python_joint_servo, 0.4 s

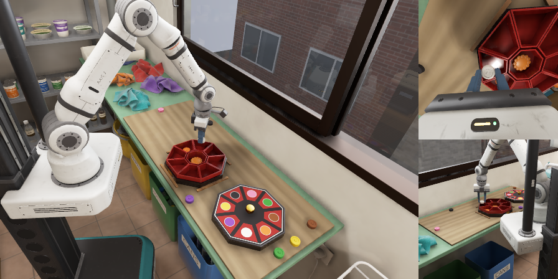R joints -27 34 112 1 34 42, 500 222 908, 0 1 -100, -28 -96 -1, 31. Torso joints 538. Base. Camera 397 -691 1601, 12 79 -61, 99 -10 6
arm.servo_j([-0.465, 0.595, 1.959, 0.010, 0.586, 0.738])
arm.gripper.move(0.031)
torso.move(0.538)
base.move(0.000, 0.000, 0.000)

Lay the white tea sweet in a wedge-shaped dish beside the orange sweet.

arm.servo_j([-0.445, 0.598, 1.982, 0.011, 0.561, 0.743])
arm.gripper.move(0.030)
